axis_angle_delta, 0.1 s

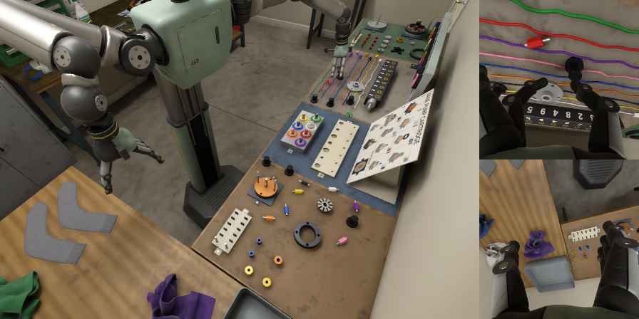R 325 -454 1268, 0 0 -100, 0 100 0, 126, tips 0 -75 145, 23 74 147, 0 74 147, -23 74 147. L 326 810 956, 22 1 -97, -26 97 -5, 35, tips 0 27 145, 23 -102 129, 0 -26 146, -23 -102 129. Base. Camera 822 -515 1789, -46 42 -78, 73 68 -6

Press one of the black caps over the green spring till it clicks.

left position: -0.6 2.6 -0.9; rotation: 0.05 -0.15 0.99 4.0; gripper: 3.6; thumb: 0.0 0.0 0.0; index: 0.0 0.0 0.0; middle: 0.0 0.0 0.0; ring: 0.0 0.0 0.0
base: 0.0 0.0 0.0
